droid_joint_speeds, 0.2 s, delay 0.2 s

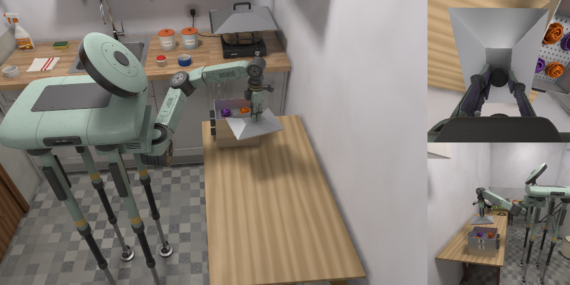R joints -76 109 70 93 69 108 -38, 662 216 391, 0 -1 -100, -26 97 -1, 32. Torso joints 600. Base. Camera 460 -1001 1311, 0 75 -66, 100 -4 -4

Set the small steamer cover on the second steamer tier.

[-0.36, 0.07, 0.14, -0.22, 0.02, -0.07, 0.99, 1.00, 0.005, 0.000, 0.000, 0.00]
